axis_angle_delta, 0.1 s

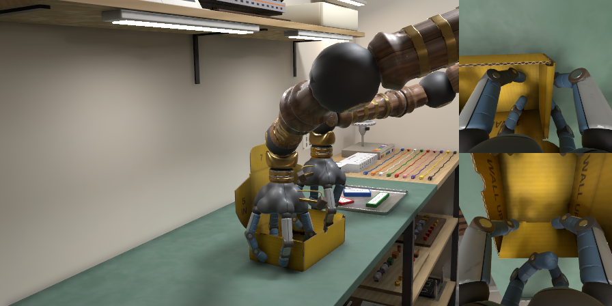R 690 -37 50, 1 4 -100, 63 -77 -2, 62, tips 0 -59 180, 60 -3 180, 0 23 179, 26 0 113. L 714 170 23, 1 7 -100, -63 78 5, 60, tips 0 40 178, 41 1 179, 0 -40 179, -40 0 178. Base. Camera 203 1202 472, 52 -84 -17, -85 -53 -3

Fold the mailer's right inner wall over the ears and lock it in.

right position: 0.1 0.0 -0.1; rotation: -0.66 0.16 0.73 0.1; thumb: 0.0 0.1 0.2; index: -0.2 0.3 0.1; middle: -0.1 0.1 0.1; ring: 0.1 0.0 0.0
left position: 0.0 0.1 -0.6; rotation: 0.94 -0.34 0.03 0.9; gripper: 5.5; thumb: 0.0 -0.2 0.0; index: -0.5 -0.1 -0.1; middle: 0.0 0.5 -0.2; ring: 0.6 0.0 -0.1
base: 0.0 0.0 0.0
